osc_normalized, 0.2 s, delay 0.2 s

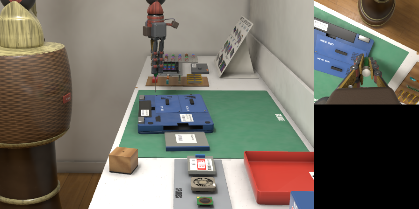R 495 185 143, -1 0 -100, -62 78 0, 13. Base. Camera 939 -1522 511, -24 93 -28, 97 25 -1

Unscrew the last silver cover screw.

[-0.009, -0.005, -0.046, 0.002, -0.014, -0.013, 1.00, 0.000, 0.000, 0.000]
